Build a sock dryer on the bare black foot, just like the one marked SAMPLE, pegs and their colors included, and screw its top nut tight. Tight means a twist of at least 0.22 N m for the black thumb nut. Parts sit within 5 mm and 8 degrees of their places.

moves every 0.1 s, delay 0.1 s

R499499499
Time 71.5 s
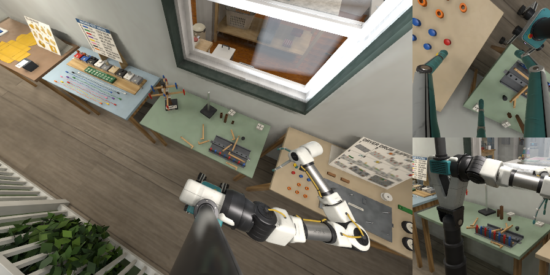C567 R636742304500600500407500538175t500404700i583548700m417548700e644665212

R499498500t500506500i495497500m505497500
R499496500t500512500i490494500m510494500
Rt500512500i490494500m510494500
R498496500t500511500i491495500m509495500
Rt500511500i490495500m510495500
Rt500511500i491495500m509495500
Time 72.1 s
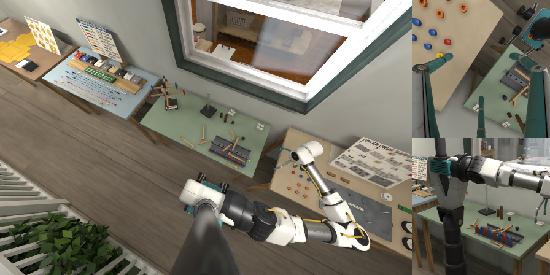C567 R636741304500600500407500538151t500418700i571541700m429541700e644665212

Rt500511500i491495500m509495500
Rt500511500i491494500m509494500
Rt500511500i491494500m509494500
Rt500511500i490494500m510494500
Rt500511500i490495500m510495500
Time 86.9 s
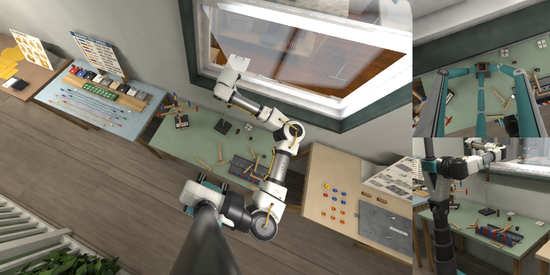C567 R538683395522592533538523410013t500485699i518510699m498501698e590636311

hold
hold
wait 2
R498499499
Ri488489495m505495497
hold
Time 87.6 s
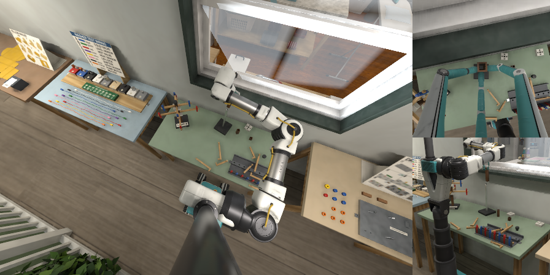C567 R537683396523592533545520413013t500485699i518510699m498501698e588635311

hold
hold
hold
R497499499
hold
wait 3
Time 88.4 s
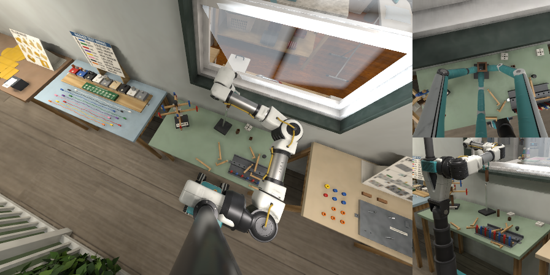C567 R537683396523592533545520413013t500485699i518510699m498501698e587635312

R498499498502500502500m504496498
R497499497503501504500
R496500495506502508500
R496501494508503510500
R496505493508503511500
R496509494507502509500
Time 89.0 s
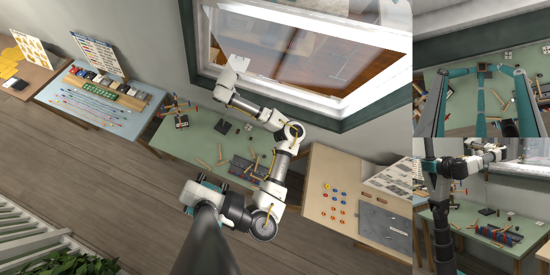C567 R536683395518591537542527414013t500485699i518510699m498501698e592637310

R497513496504501506500
R497516498
R497516499
R498514499
R499511499
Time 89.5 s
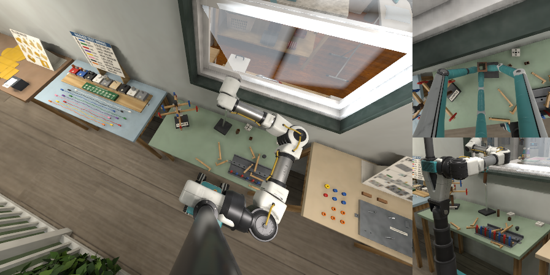C567 R534688394511590542538536415013t500485699i518510699m498501698e597642308

R499508499
hold
hold
hold
hold
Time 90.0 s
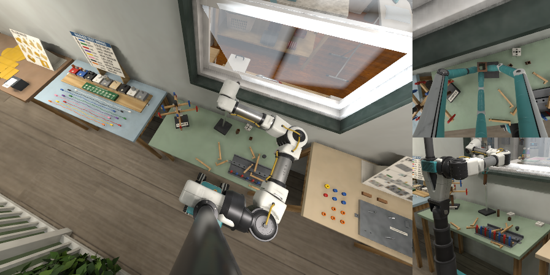C567 R535692394511590542538536415013t500485699i518510699m498501698e597644308

R498504499t501510496i487489494m503496498
R498510499
R499523499
R499535500
R499544499
R498548499
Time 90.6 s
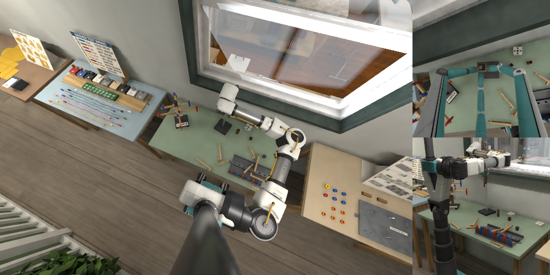C567 R535699394511590542538535415013t500484698i517510698m497500698e598647308

R498550499
R499550499
R500552499
R502553498i490489496m503499500
R503554498
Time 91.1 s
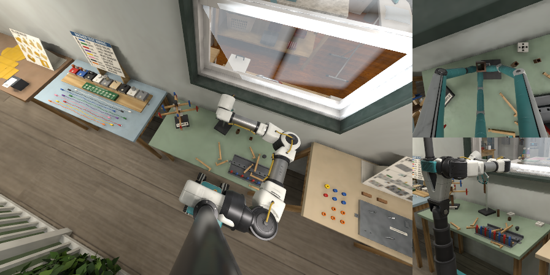C567 R534716395510590543539536415013t500482699i516508697m498498697e599658307

R505556498t501516496i498492500m501500500
R504553500500501500500
R503552499i497491499m508497496
R504553499
R505553499i501492499m502500499
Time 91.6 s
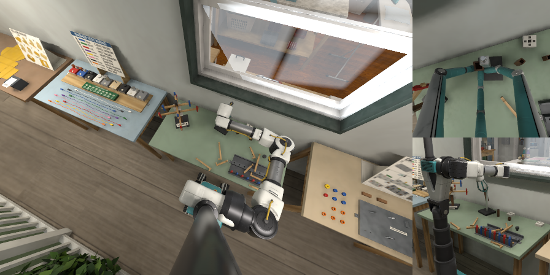C567 R534738394510590543539536415013t500479700i511507697m502497696e599668306

R506548499t500517495i501492499m499499500
R507543498i502493500m498498500
R507532498
R508523498
R508514498i499493499m507500497
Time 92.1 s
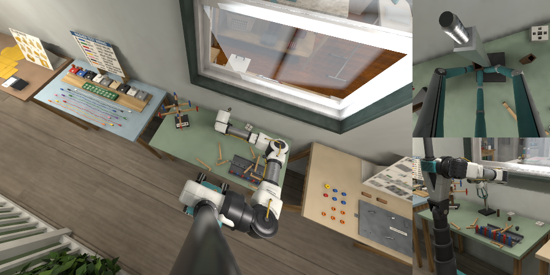C567 R534753394510590543539536415014t500478700i512506697m501496696e597677304

R509508498
Ri502495500m502501500
Rm498498501
Rm497496501
hold
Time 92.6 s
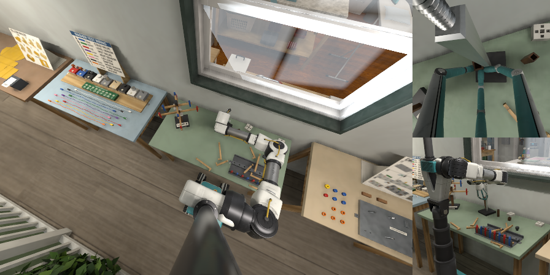C567 R534756394510590543539536415014t500478700i513506697m503496696e597679304

Rt500514496i501497500m500498499
Rt500505499i501499500m501501499
Rt500499500i501500500m501502500
Ri502501500m500502500
Rt500502499i505502501m498502500
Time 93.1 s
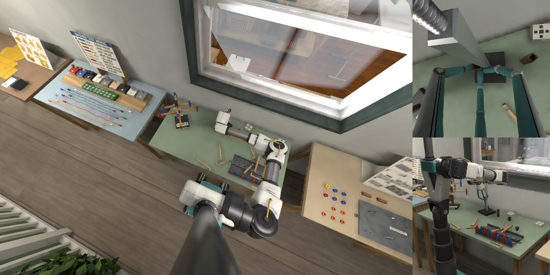C567 R534757394510590543539536415016t500473701i510506696m502496696e596679304

Rt500502499i506502501m497502500
Rt500500498i509504501m493505501
Rt500497498i515507502m483511502
Rt500497499i517508503m480514503
Rt500499499i517507503m484511502
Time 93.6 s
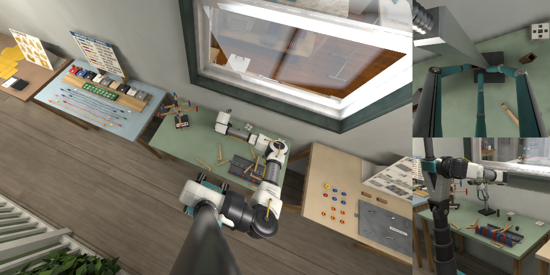C567 R534757394510590542538536415027t500468700i516511697m493502697e596679304

Ri501501501
Ri494498500m497502501
Rt500503500
Rt500504500m499501501
Ri499499500
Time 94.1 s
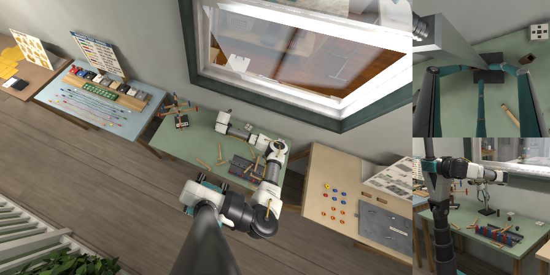C567 R535757394510590542538536415048t500465699i524514700m477513700e596679304

Rt500505500
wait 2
R500500499t500505500
R500502499t500505499
R500504499t500505499
R501506499
R501506500t500505499
R502505500
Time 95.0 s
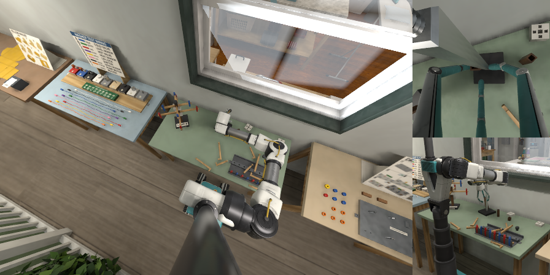C567 R535758394510590543538536415046t500467700i524514700m476514700e595680304

R502503501t500506499
R502502501
hold
R502501500
hold
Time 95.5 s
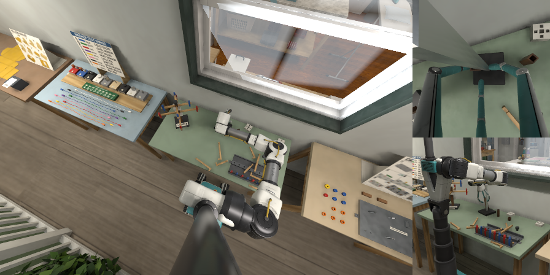C567 R535759395510590543538536415046t500467700i524514700m476514700e595680304

hold
Rt500497499i506504500m493504500
Rt500491499i510506500m490506500
Rt500490500
Rt500492500
Rt500497501
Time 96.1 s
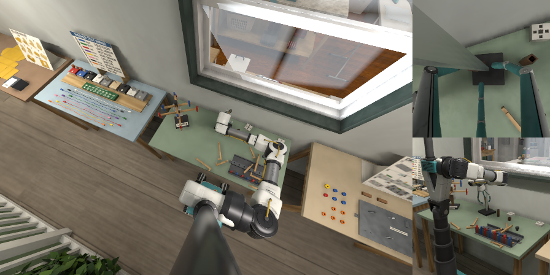C567 R536760395511590542538536415065t500459699i532519700m468519700e595680303

Rt500502500
Rt500504500
Rt500505500
Rt500503500
hold
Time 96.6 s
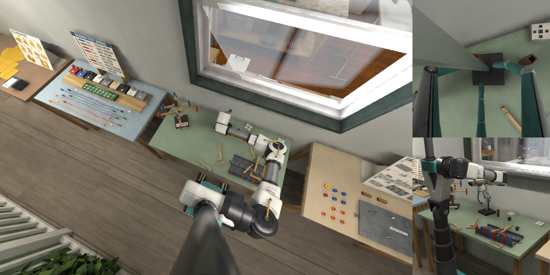C567 R535760395511590542538536415066t500460699i534520700m467519700e595680304

hold
R498494501
R498489502
R498482504
R498477505500501499500t500503500i497498500m503498500
R498477508498503497500t500505500i495497500m505497500
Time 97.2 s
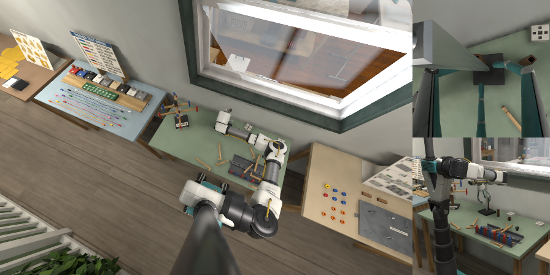C567 R535757396511590542538536415065t500461699i534520700m467519700e595679304

R498479511496505494500t500505500
R499485515494507491500t500505500i495497500m505497500
R500488517493508489500t500502500i497498499m503498499
R500491515494508489500t500506499i491495498m509495498
R499492511495507491500t500501500i498499500m502499500
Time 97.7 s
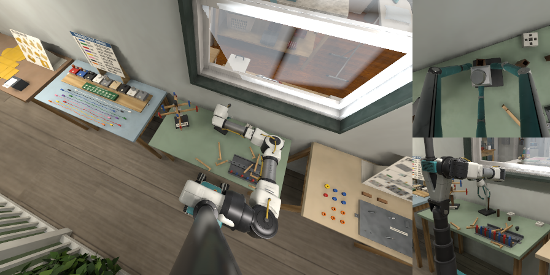C567 R536751400520591537535529411050t500468699i527516700m473516700e586674310

R499494506497505494500t500505499i494497499m506497499
Rt500499501i504502501m496502501
hold
R499499500
Rt500499500
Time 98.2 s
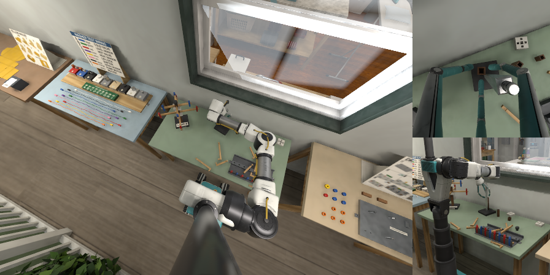C567 R537749402529590531531522408043t500471699i524514699m477514699e578671313

hold
hold
hold
hold
hold
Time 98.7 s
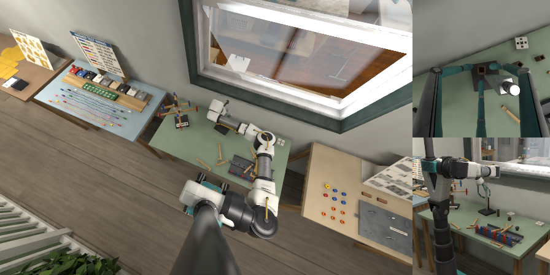C567 R537749403530590531531522407048t500469700i526515699m474515700e578671313

R499501499
R499504499
R499509500
R499513500500500499500
R499516500500499499500
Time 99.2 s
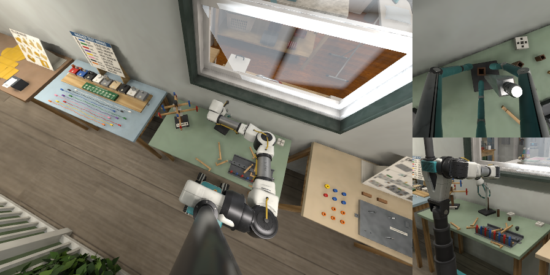C567 R537750403530590531531522407048t500469700i526515699m474515700e578672313

R499516500
R500513500
R499510500
hold
hold
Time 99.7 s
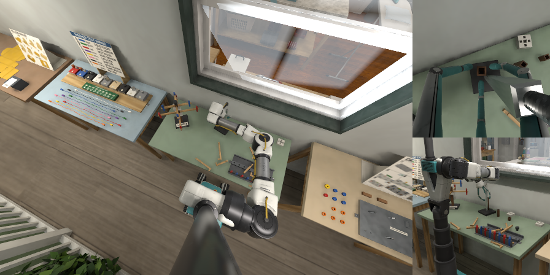C567 R537756403530590531532521408048t500469700i526515699m474515700e576675313

hold
R499500499t500503500i498499500m503499500
Rt500505500i496498500m504498500
Rt500505500m504497500
Rt500505500i496498500m504497500
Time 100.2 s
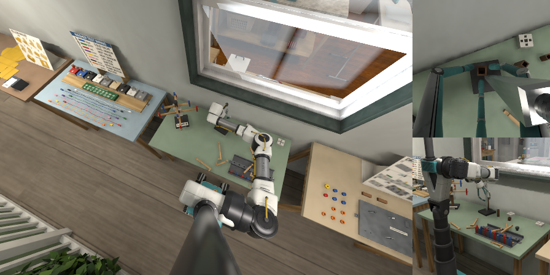C567 R537757403530590531532522408041t500473700i524514699m477513700e576675313

Rt500505500i496498500m504497500
Rt500505500i496498500m504498500
Rt500505500i496498500m504498500
Rt500505500i496498500m504498500
Rt500505500i496497500m504498500
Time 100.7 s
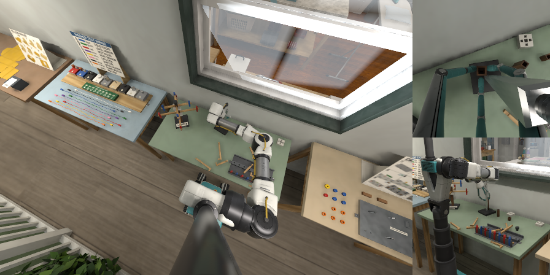C567 R537757403530590531532522408027t500481700i518511699m483510699e576675313

Rt500501500i501500500m504498500
Ri501500500m504498500
Rt500499499m504498500
Rm505497500
Rm505497500
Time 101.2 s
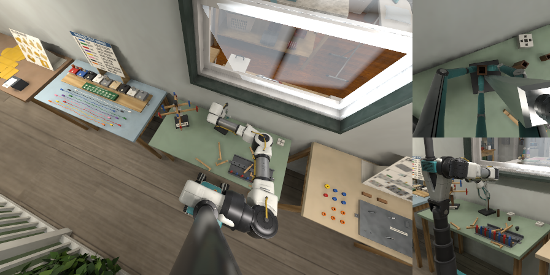C567 R537757403530590531532522408023t500482699i519511700m489507700e576675313

Rm505497500
Rm505497500
Rm505497500
Rt500502500i496497499m503498499
Rt500507498i490494497m507496496
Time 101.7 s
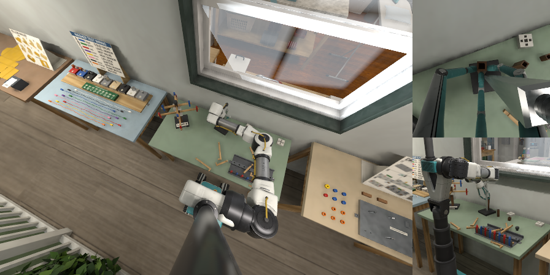C567 R537757403530590531532522408017t500481699i519511700m496502700e576675313

Rt500508497i489493496m508495495
Rt500508498m507496497
Ri491493497m505497498
hold
Rt500507498i491492497
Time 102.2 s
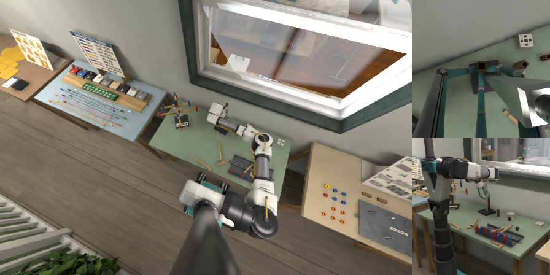C567 R537757403530590531532522408012t500483699i516511699m499501698e576675313

hold
Rt500508497
Ri490491496m506497498
R499498499
R499493499i489490496
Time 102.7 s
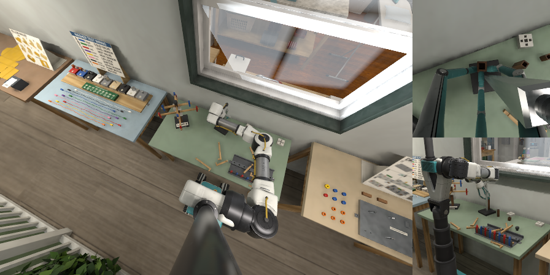C567 R537757403530590531532522408012t500484698i516510699m499501698e576675313

R498487499m506496497
R497475500t500509497i489490495
R496464500e503480505
R496453500i488489495e505474505
R497448499t500510497m507496497
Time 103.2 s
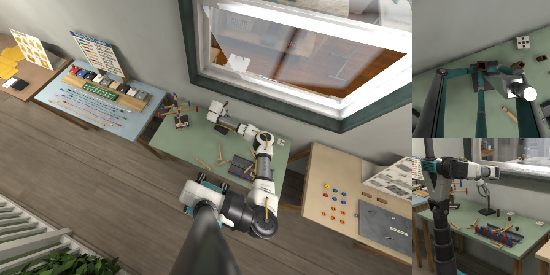C567 R536749403530590532532522408012t500484698i516510699m499500698e577672313

R496446499
R496445499
R495444499
R495444499
R494445498
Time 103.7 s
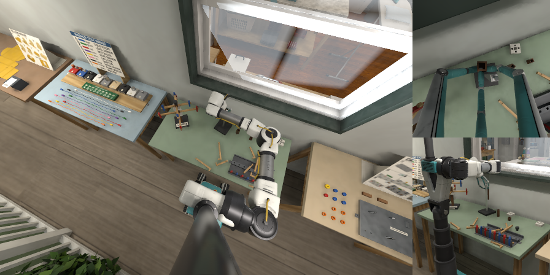C567 R535729403530590532532522408012t500484698i516510699m499500698e579661315

R492447496499499500500
R487452490499498499500i488488495
R482456485500496499500
R480458482500495499500
R482457483500495499500
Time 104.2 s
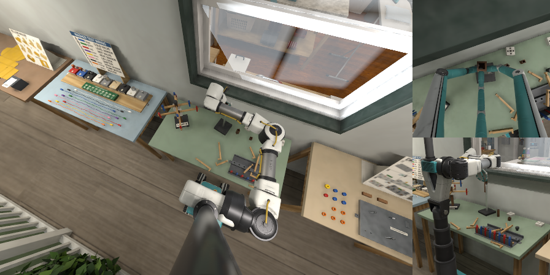C567 R531710400529590532535521409012t500484698i516510699m499500698e579651316

R487454487500494499500m506497498
R492450491500494499500
R496447494500494499500e503464496
R500448495500494499500e504457494
R507457495500494499500e511462491
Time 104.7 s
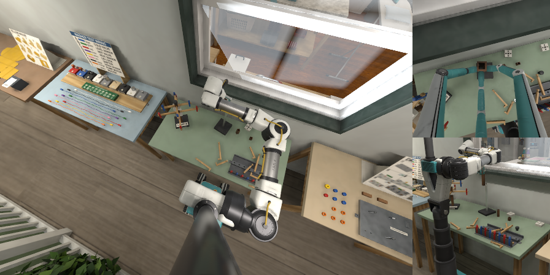C567 R528692396528590535542521412012t500484698i516510699m499500698e579642315

R516470495500495499500e518474489
R526485494500496500500
R532496494500496500500t500511497i488487494m505497498
R530501495
R523502495
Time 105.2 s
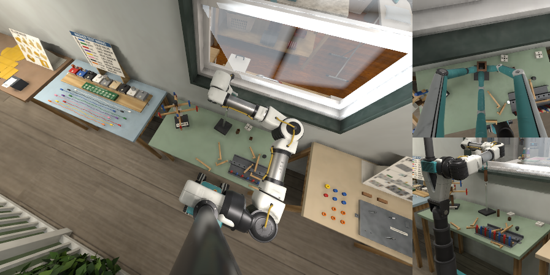C567 R536683394526589537548521415012t500484699i516509699m499500698e587632311

R513501497500499499500
R506500498
hold
hold
hold
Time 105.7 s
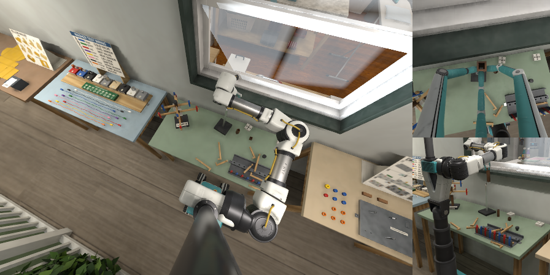C567 R541683394526589537549521415012t500483699i516509699m499500698e592633309

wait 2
R493500499500501501500
R488501499499502502500
R484506499499503502500
R484510499499503502500
R487515499499503501500
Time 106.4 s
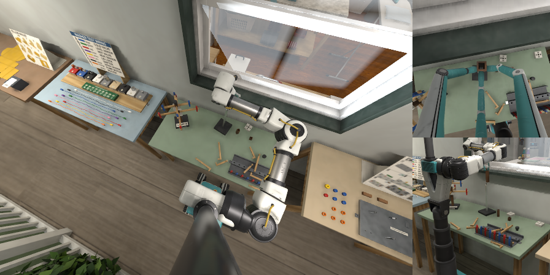C567 R538685394525590536547521414012t500483699i516509699m499500698e590633310

R492517499
R496516499
R498513500
R498509500
R499507499
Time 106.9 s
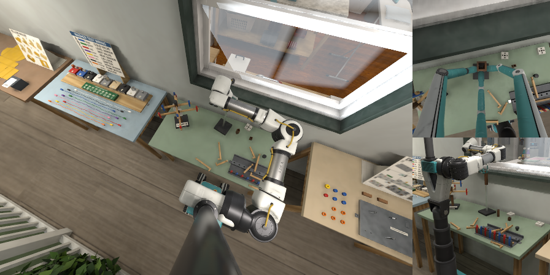C567 R536691393525590535545521413012t500483699i516509699m499500698e588636311

hold
R499502499
hold
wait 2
R498503499
R498509499
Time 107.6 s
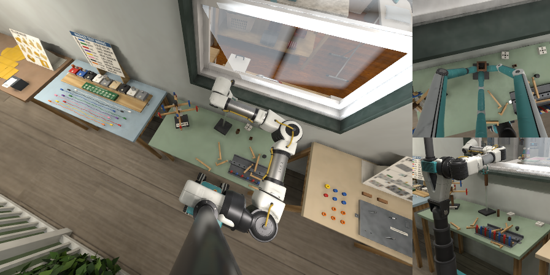C567 R536692393525590535545521413012t500483699i516509699m499500698e589638311

R498523499
R499535500
R499544500
R499548499
R498550499
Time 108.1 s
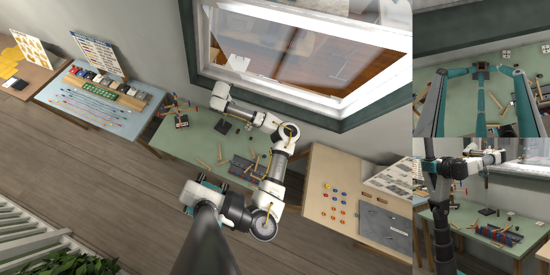C567 R536702394525590534545521413012t500483699i516509699m499500698e589643312

R498550498
R498551499
R499550499
R499551499
R499550499
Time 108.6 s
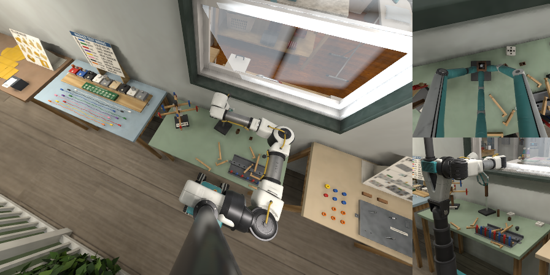C567 R536721393525590534545521413012t500483699i517509699m499500698e590653312

R499551499
R499551499t500512496i486488494m504497498
R499550499
R499550499
R499546499
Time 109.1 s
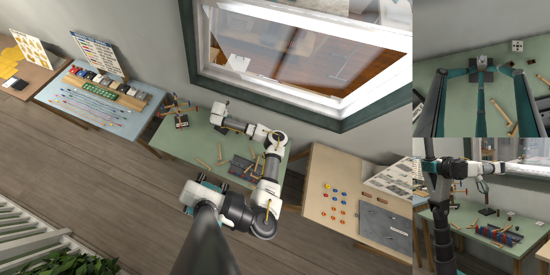C567 R536741393525590534545521413012t500483699i516509699m499500698e588664311

R499540499
R499529499
R499519499
R499510499
hold
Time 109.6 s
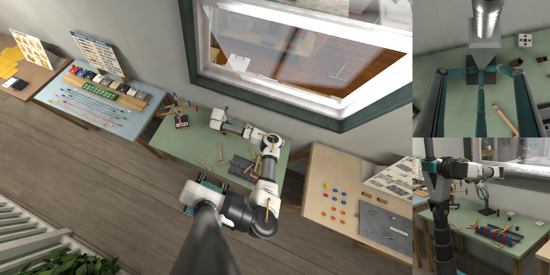C567 R536756393525590534545521413012t500483699i516509699m499500698e586672310

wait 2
Rt500506498i493494497m502499499
Rt500499500i499500500m500500501
Ri501500500m499500500
Rt500499500i501501500m498501500
Rt500499500i502501500m498501500
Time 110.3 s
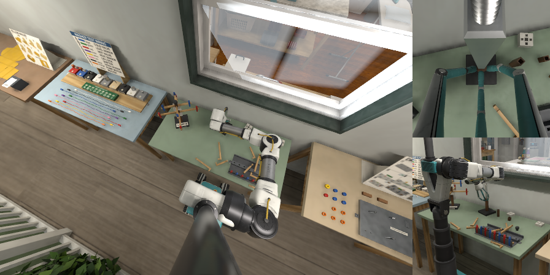C567 R536757394525590535545521413014t500482699i517510699m499500698e586673310

Rt500498500i502501500m497502500
Rt500490500i507504500m488507501
Rt500489500i507504500m481511501
Rt500493500i504502500m483510501
Rt500500501i499500500
